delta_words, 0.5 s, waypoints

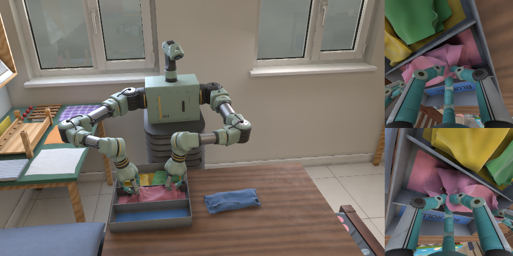R -264 904 1126, 25 97 3, 96 -25 9, 3, tips 0 -11 144, 8 4 142, -8 4 143. L -110 898 1145, -25 97 -3, 96 25 9, 3, tips 0 11 144, 7 -4 143, -8 -4 143. Base. Camera 973, -1 47 88, 100 2 0

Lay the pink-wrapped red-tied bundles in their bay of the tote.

R left 6 down 14 near 1 tipaway 0 open 6t500518489i479489484m522488483 L right 2 down 11 tipaway 0 close 3t500493496i492504496m508504495 B500500500
